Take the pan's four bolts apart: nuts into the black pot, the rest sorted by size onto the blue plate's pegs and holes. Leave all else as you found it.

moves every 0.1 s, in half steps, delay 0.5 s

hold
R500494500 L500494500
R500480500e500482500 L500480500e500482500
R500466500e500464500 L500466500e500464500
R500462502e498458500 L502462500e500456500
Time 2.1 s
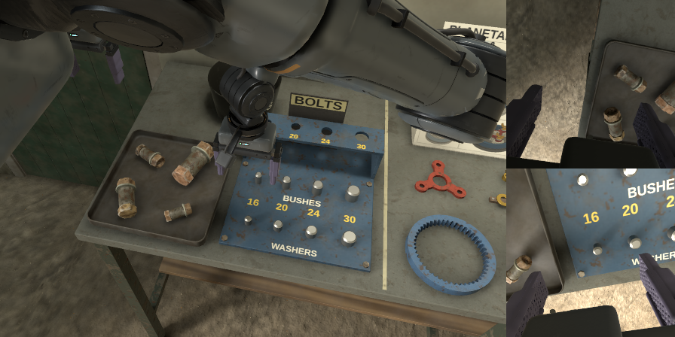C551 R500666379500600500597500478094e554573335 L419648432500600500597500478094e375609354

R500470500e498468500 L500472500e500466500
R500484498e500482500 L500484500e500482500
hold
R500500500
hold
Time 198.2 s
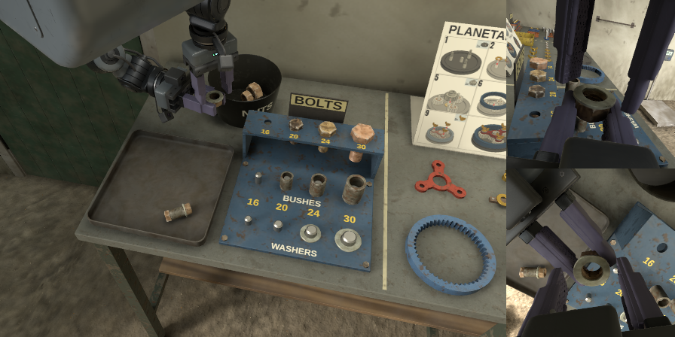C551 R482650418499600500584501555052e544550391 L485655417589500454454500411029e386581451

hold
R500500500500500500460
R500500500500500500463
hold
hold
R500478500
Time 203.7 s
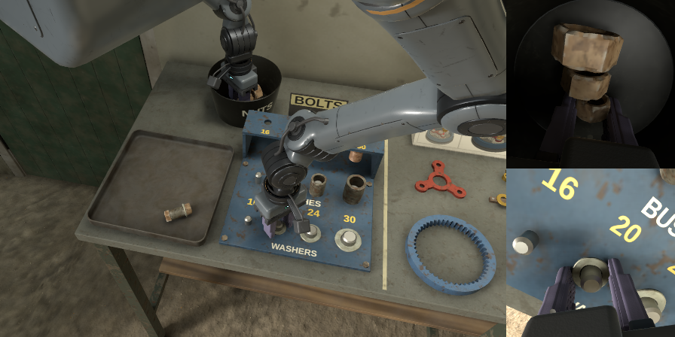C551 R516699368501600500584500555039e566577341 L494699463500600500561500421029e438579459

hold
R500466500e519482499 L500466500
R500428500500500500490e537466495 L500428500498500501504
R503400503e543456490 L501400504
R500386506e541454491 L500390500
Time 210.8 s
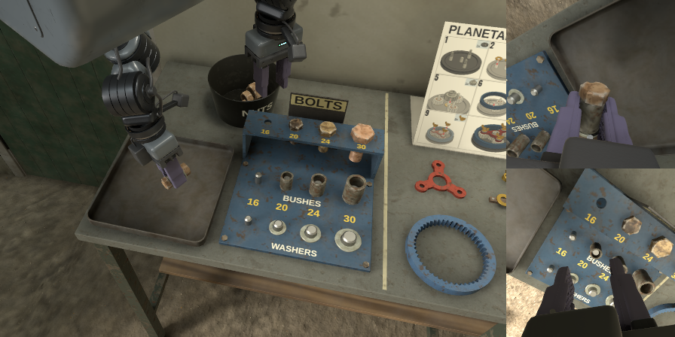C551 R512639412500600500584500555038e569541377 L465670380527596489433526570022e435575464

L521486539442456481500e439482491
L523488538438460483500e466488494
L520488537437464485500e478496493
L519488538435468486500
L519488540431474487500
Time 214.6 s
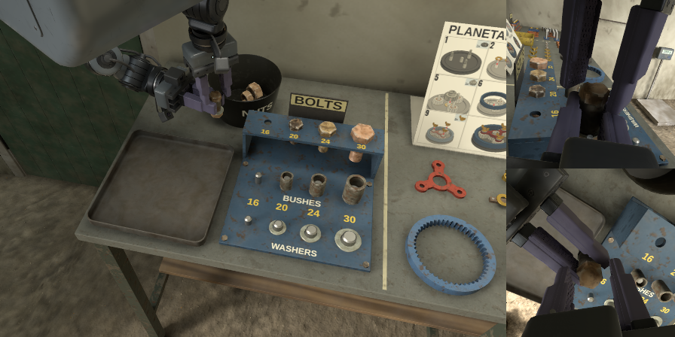C551 R483650418503600499587498549038e542549393 L485655418589500454454500411022e390580454

L500500500500500500520
hold
hold
hold
hold
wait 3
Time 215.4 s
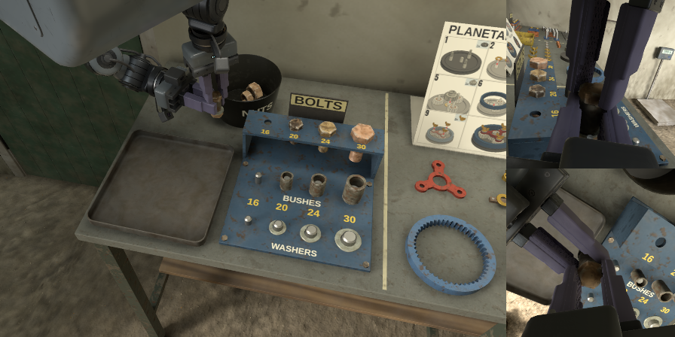C551 R483650418503600499587498549024e542549393 L485655417589500454454500411023e390580454

R498478501501528502500
R498458501501554504500
R500454500501560504500e521496492
R500458500501552502500e515482501
R500474500501530502500e508482503
R500490500500510500500e503494501
Re499498503
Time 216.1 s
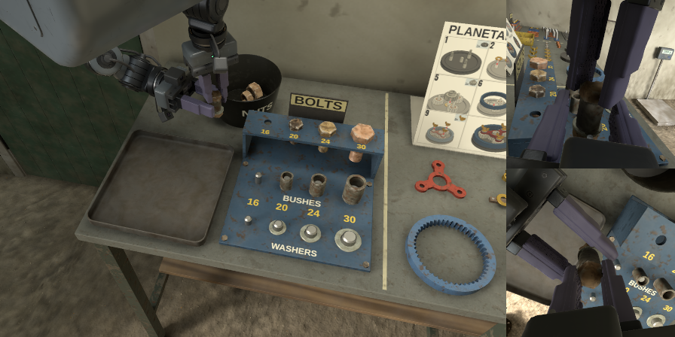C551 R483649418502600499591498541024e542549393 L485655417589500454454500411042e390580454

hold
hold
hold
R502502499500498500500
R502502499500496500500 L498500501500500500460
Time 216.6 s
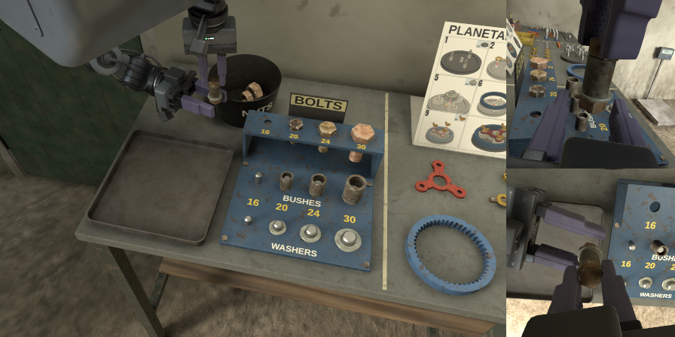C551 R483640418500600500600500506024e546546392 L485655418589500454454500411042e390580454

L500500500500500500460
R500500500 L500500500500500500460
hold
L500500500500500500461
hold
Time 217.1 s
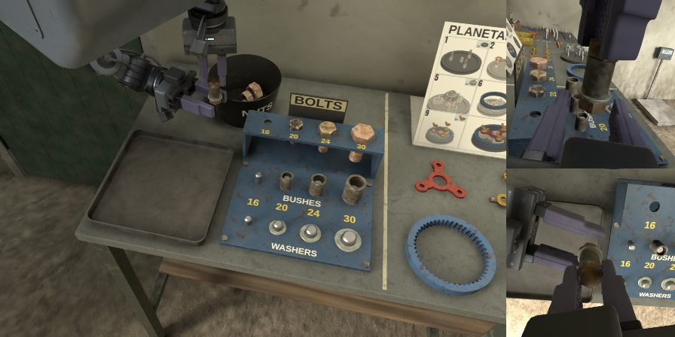C551 R483641418500600500600500507024e546546392 L485655417589500454454500411042e390580454

hold
hold
hold
hold
R501498502500456500500
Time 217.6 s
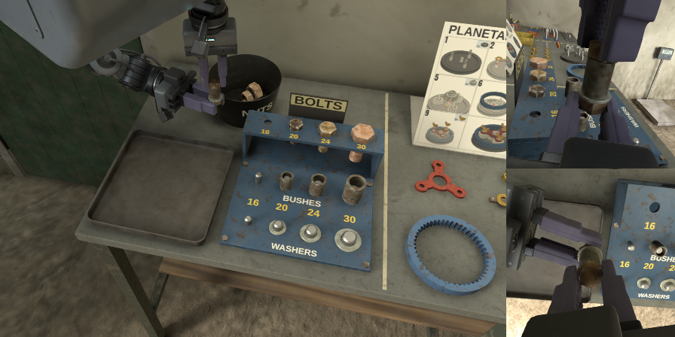C551 R483641418500600500600500507024e546546392 L485655417589500454454500411023e390580454

R501498502500410500500
R500498500500394500500e493462515 L500500500500500500500
R500498500500394500500
R500498500500392500500
R499498498498394501500
R499498498498394501500e494486507
R500498500498394501500e500500500
R499498498498394501500e498500501
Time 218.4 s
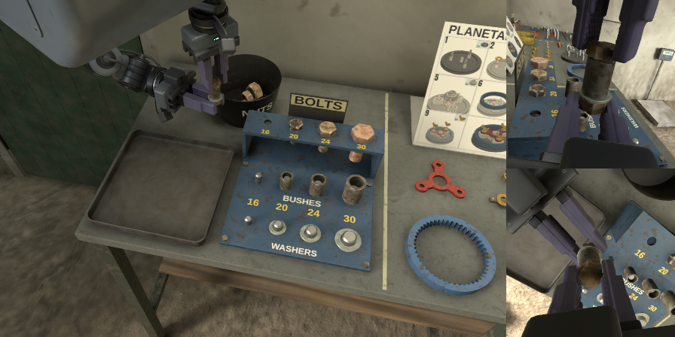C551 R483641418500600500576499565024e545542394 L485655418589500455455500411023e390580454

R499498498498394501500e500502500
R499498498498394501500e500502500
R499500498497394499500e498500501
R500498500499394498500e498500501
R499500498498394501500e500500500
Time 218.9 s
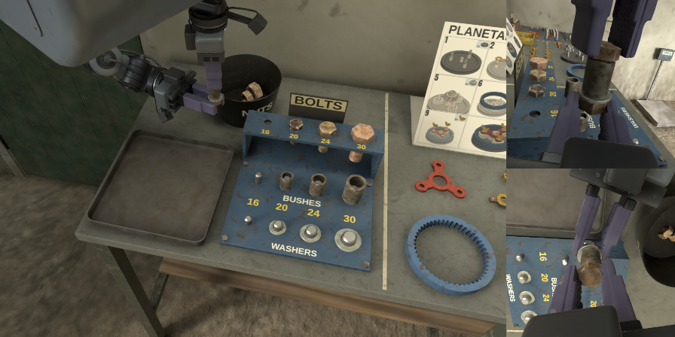C551 R483641418500600501486499599024e544536396 L485655417589500454454500411023e390580454

R501500497497392499500e498500501
R499498498499392498500e495494504
R499498498499394498500e498500501
R501498497497394499500e498500501
R502500499497394499500e500500500
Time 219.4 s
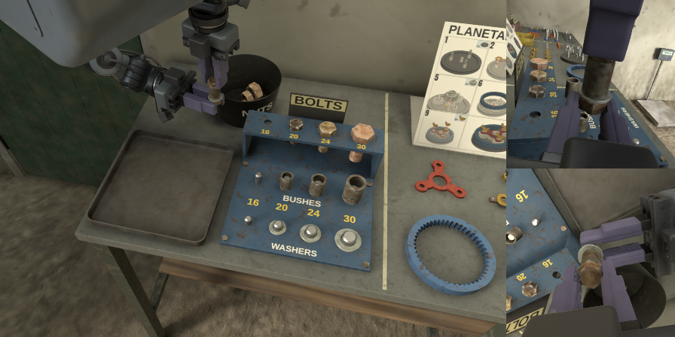C551 R483640419500600501409500541024e544536396 L485655417589500454454500411023e390580454

R502500499498394501500e500502500
R499498498498394501500e500498500
R499498498499394498500e496498501
R500500500499394498500e495494504
R501500497497394499500e502502499
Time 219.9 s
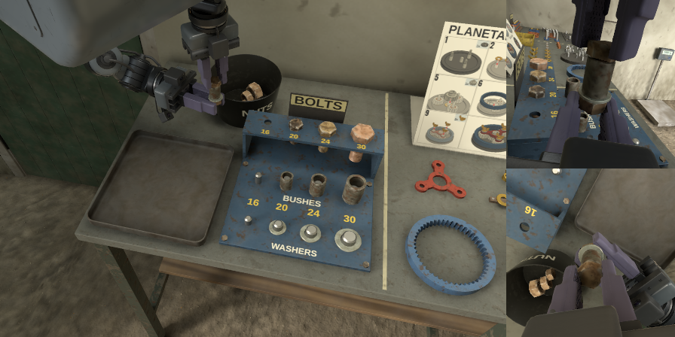C551 R483640418500600501417500445024e544536397 L485655417589500454454500411023e390580454

R502498499497394499500
R502500499497400499515
R500500500497438499500
R501500497497478499500
hold
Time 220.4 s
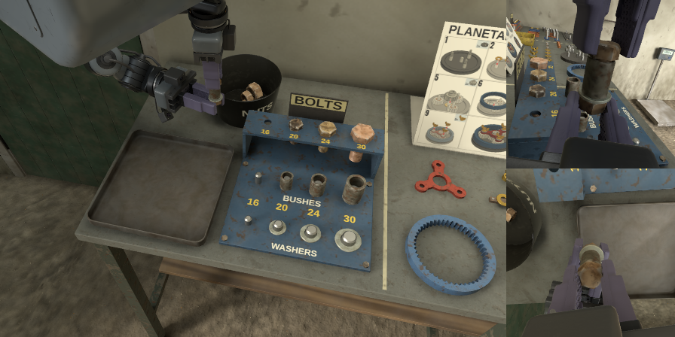C551 R483640418500600501502501400024e543535397 L485655418589500454454500411023e390580454

hold
hold
R500500500500546500500
R500500500500590500500
R500500500500604500500
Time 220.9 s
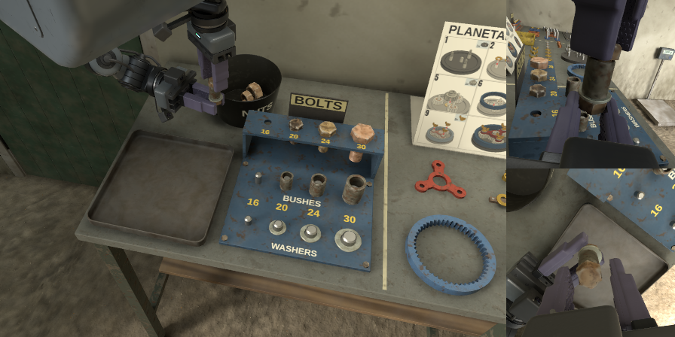C551 R483640418500600500557500418039e542532398 L485655418589500454454500411023e390580454

R501500502500606500500
R501500502500606500500
R500500500500606500500
R500500500502606499500e503518492
R500502500500606500500
R500500500500606500500e498500501 L500498500
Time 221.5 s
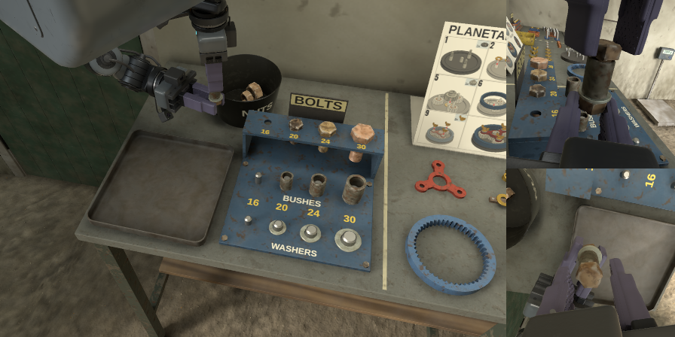C551 R483640418500600500507500400039e544537396 L485655418589500454454500411023e390580454

R500500500500606500500
R500500500500606500500e497496503
R501502497500606500500
R500498500500606500500e497496503
R500500500500606500500e497494503
